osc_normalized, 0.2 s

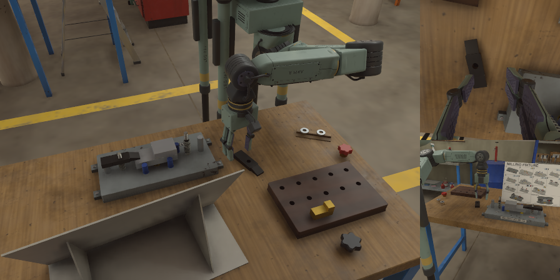R 545 -276 69, 0 0 -100, 12 -99 0, 54. Base. Camera 1218 -601 731, -72 26 -65, 36 93 -2

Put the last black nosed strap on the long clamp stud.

[0.030, 0.129, -0.091, -0.007, -0.008, 0.173, 0.10, 0.000, 0.000, 0.000]
